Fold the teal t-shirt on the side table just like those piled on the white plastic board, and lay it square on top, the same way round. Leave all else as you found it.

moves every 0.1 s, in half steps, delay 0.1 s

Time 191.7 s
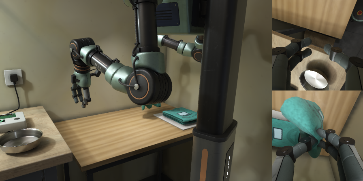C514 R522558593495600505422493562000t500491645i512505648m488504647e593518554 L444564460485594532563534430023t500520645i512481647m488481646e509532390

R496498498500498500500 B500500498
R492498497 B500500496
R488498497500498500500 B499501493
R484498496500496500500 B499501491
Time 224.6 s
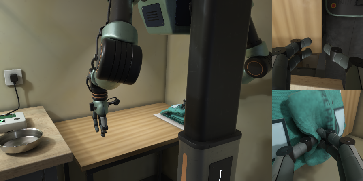C514 R580608572464575555460434563000t500492645i512505648m488504647e631526477 L464594456498599515546514412023t500520645i512481647m488481646e489514375

R511498513 B497510499
R512498515 B497512498
R514496518 B497513497
R516498520 B496514497
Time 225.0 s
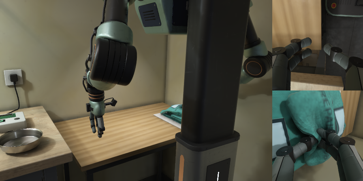C514 R580608572464575555459434563000t500492645i512505648m488504647e629525477 L461594453498599515545514412023t500520645i512481647m488481646e485514372

R518500522 B496515497
R520500522500498500500 B496516497
R520498522 B496516497
R518498522 B495516498
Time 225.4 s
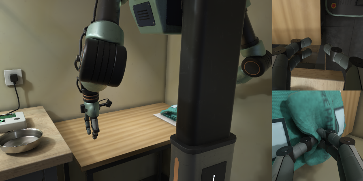C514 R580608572464575555459434563000t500492645i512505648m488504647e627525476 L456594450498599515544514412023t500520645i512481647m488481646e480514368

R518498520 B496515498
R516498518 B497513498
R514500516 B497511498
R512502515 B497510498
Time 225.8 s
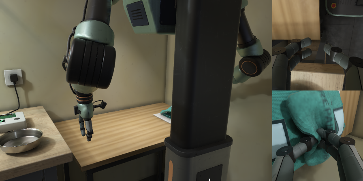C514 R580608572464575555460434563000t500492645i512505648m488504647e624524475 L452594446499599515544514411023t500520645i512481647m488481646e476514365

R511500511500498500500 B498508498
R507498507 B499505499
B499502500
R502500502
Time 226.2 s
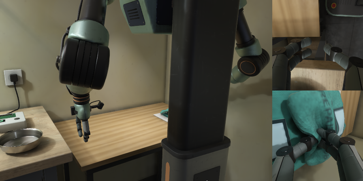C514 R580608572464575555459434563000t500492645i512505648m488504647e622524475 L450594445499599515544514411023t500520645i512481647m488481646e473514363

hold
hold
hold
hold
